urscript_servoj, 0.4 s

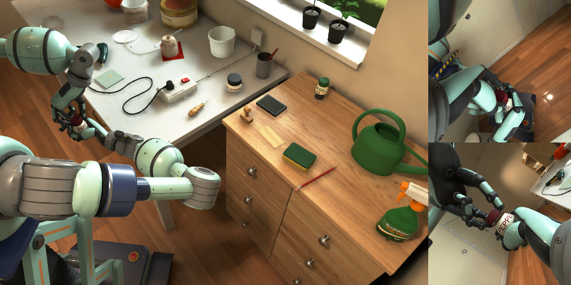R joints 34 48 -71 107 -1 33 136, 378 -6 954, -49 87 10, 87 48 11, 0, tips 23 62 99, 23 60 121, 5 30 91, -7 29 82. L joints 96 -5 -98 80 117 -113 -145, 410 -46 1000, 1 0 -100, 62 -78 1, 27, tips 12 -26 124, 25 -65 125, 5 -69 125, -10 -43 56. Torso joints 415. Camera -203 -570 1708, 61 9 -78, 12 -99 -3
servoj([0.5969, 0.8404, -1.2461, 1.8716, -0.0237, 0.5683, 2.3804]) # right
rq_move(255) # right
set_thumb([0.023, 0.062, 0.099]) # right
set_index([0.023, 0.060, 0.121]) # right
set_middle([0.005, 0.030, 0.091]) # right
set_ring([-0.007, 0.029, 0.082]) # right
servoj([1.6832, -0.0807, -1.7162, 1.3917, 2.0436, -1.9788, -2.5331]) # left
rq_move(184) # left
set_thumb([0.012, -0.026, 0.124]) # left
set_index([0.025, -0.065, 0.125]) # left
set_middle([0.005, -0.069, 0.125]) # left
set_ring([-0.010, -0.043, 0.056]) # left
set_torso([0.415])

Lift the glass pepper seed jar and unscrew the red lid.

servoj([0.6100, 0.8397, -1.2553, 1.8656, -0.0283, 0.5723, 2.3930]) # right
set_thumb([0.026, 0.084, 0.078]) # right
set_index([0.021, 0.047, 0.116]) # right
set_middle([0.005, 0.027, 0.085]) # right
set_ring([-0.006, 0.025, 0.071]) # right
servoj([1.6640, -0.0332, -1.6980, 1.3656, 2.1439, -1.9030, -2.2995]) # left
rq_move(228) # left
set_thumb([0.015, -0.066, 0.105]) # left
set_index([0.021, -0.043, 0.116]) # left
set_middle([0.005, -0.048, 0.116]) # left
